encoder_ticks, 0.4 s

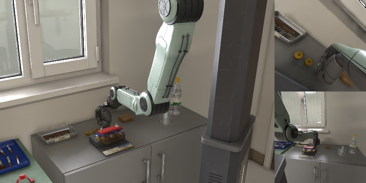R joints 35 14 69 6 -46 -10, 585 -306 815, 0 0 -100, 89 -46 0, 3, tips 22 41 129, 24 72 130, 8 53 77, -14 51 68. Torso joints 795. Base. Camera -319 1050 1653, 43 -83 -36, -88 -47 2
2442,2208,2829,2120,1526,1930,3,22,41,129,24,72,130,8,53,77,-14,51,68,795,0,0,2048

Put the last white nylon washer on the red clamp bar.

2433,2171,2968,2104,1425,1954,0,23,45,127,25,68,128,8,53,77,-14,52,67,795,0,0,2048
